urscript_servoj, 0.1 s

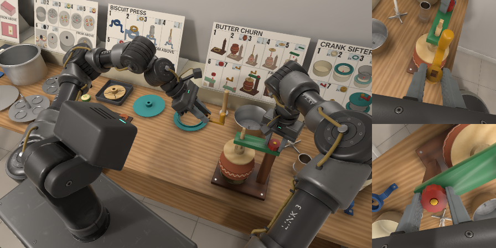R joints 119 12 -120 78 -74 32 155, 599 -159 245, 0 0 -100, 4 100 0, 37. L joints 96 36 -70 117 -66 3 -71, 522 62 309, 27 -65 -71, -92 -39 1, 23. Torso joints 681. Camera 5 -251 931, 54 41 -74, 60 -80 -1
servoj([2.0817, 0.2066, -2.0883, 1.3572, -1.2862, 0.5670, 2.7125]) # right
rq_move(170) # right
servoj([1.6706, 0.6311, -1.2161, 2.0367, -1.1453, 0.0488, -1.2398]) # left
rq_move(201) # left
set_torso([0.681])

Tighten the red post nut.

servoj([2.0803, 0.2058, -2.0875, 1.3545, -1.2878, 0.5668, 2.7193]) # right
rq_move(77) # right
rq_move(255) # left
